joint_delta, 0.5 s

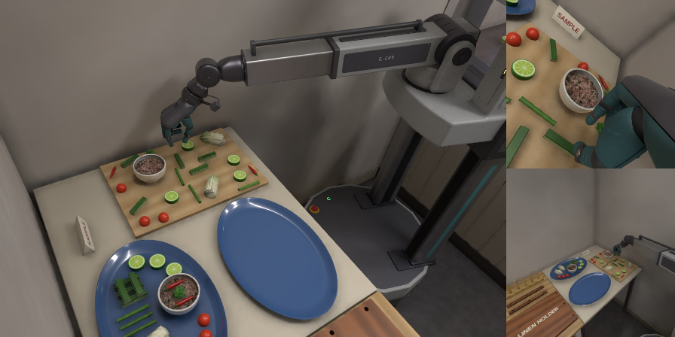R joints 4 82 224 12 -50 -22, 840 -16 103, -5 -1 -100, 97 22 -5, 11, tips 15 27 122, 15 69 123, 6 36 87, -9 31 78, -19 32 71. Torso joints 702. Base. Camera 922 887 879, -25 -67 -70, -96 26 9

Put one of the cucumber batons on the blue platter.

R501474504506525491501t500500500i499500500m500500500r500500499l501500500
